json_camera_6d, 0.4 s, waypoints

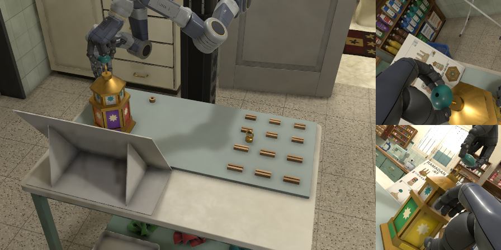R -288 -164 1525, 18 98 -7, 19 -10 -98, 50, tips 14 15 124, 21 79 125, 4 79 125, -12 80 122, -27 82 109. L -270 -216 1345, 1 78 63, 80 -38 47, 34, tips 15 -22 124, 24 -72 125, 6 -72 125, -10 -42 56, -22 -42 51. Base. Camera 1813, 1 -78 -63
{"right": {"position": [-0.288, -0.164, 1.525], "rotation": [0.965, -0.161, 0.207, 0.191, -0.104, -0.976], "gripper": 0.050, "thumb": [0.014, 0.015, 0.124], "index": [0.021, 0.079, 0.125], "middle": [0.004, 0.079, 0.125], "ring": [-0.012, 0.080, 0.122], "little": [-0.027, 0.082, 0.109]}, "left": {"position": [-0.270, -0.216, 1.345], "rotation": [-0.604, -0.497, 0.622, 0.797, -0.383, 0.467], "gripper": 0.034, "thumb": [0.015, -0.022, 0.124], "index": [0.024, -0.072, 0.125], "middle": [0.006, -0.072, 0.125], "ring": [-0.010, -0.042, 0.056], "little": [-0.022, -0.042, 0.051]}, "base": [0.000, 0.000, 0.000]}

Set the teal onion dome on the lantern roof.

{"right": {"position": [-0.287, -0.164, 1.525], "rotation": [0.967, -0.155, 0.201, 0.186, -0.104, -0.977], "gripper": 0.050, "thumb": [0.015, 0.014, 0.124], "index": [0.021, 0.080, 0.125], "middle": [0.004, 0.079, 0.125], "ring": [-0.012, 0.080, 0.122], "little": [-0.027, 0.082, 0.109]}, "left": {"position": [-0.270, -0.214, 1.347], "rotation": [-0.607, -0.497, 0.620, 0.795, -0.382, 0.471], "gripper": 0.020, "thumb": [0.016, -0.032, 0.122], "index": [0.023, -0.065, 0.124], "middle": [0.006, -0.068, 0.124], "ring": [-0.010, -0.042, 0.056], "little": [-0.021, -0.041, 0.052]}, "base": [0.000, 0.000, 0.000]}
